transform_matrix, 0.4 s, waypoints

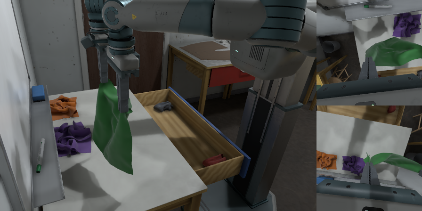R 715 -95 1109, 0 0 -100, 0 100 0, 2. L 716 122 1108, -1 0 -100, 0 -100 0, 2. Base. Camera 911 714 1469, -40 -77 -49, -90 44 5
right matrix: -1.000 0.002 -0.003 0.715 0.002 1.000 -0.002 -0.095 0.003 -0.002 -1.000 1.109; gripper: 0.002
left matrix: 1.000 -0.004 -0.006 0.716 -0.004 -1.000 -0.001 0.122 -0.006 0.001 -1.000 1.108; gripper: 0.002
base: 0.000 0.000 0.000

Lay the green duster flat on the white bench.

right matrix: -0.997 0.005 0.083 0.696 0.005 1.000 0.000 -0.120 -0.083 0.000 -0.997 0.996; gripper: 0.001
left matrix: 0.996 -0.005 0.085 0.697 -0.005 -1.000 0.002 0.116 0.085 -0.002 -0.996 0.995; gripper: 0.000
